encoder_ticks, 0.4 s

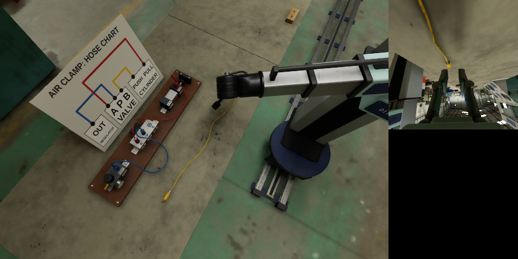R joints 59 81 118 112 -32 -103 -48, 255 -577 73, -63 4 -78, -18 -98 10, 24. Torso joints 689. Base. Camera 773 -520 793, -34 -14 -93, -49 87 4
2723,2969,118,112,1681,877,1501,24,689,0,0,2048

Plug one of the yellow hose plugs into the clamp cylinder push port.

2719,2933,113,107,1630,860,1421,24,689,0,0,2048
